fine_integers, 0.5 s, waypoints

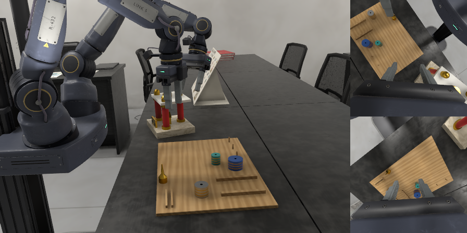R 443 -100 222, 0 1 -100, 46 89 0, 54. L 497 92 224, -27 -34 -90, -79 61 0, 62. Base. Camera 476 -1049 483, -3 95 -31, 100 1 -6
44263,-10012,22171,-7394,-30508,-78,5402,49744,9178,22362,12053,-24449,2706,6156,0,0,0

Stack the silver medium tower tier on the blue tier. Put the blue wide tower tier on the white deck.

44266,-9703,22195,-7387,-30514,-44,5402,49763,9492,22350,12052,-24439,2732,6156,6,-2380,23
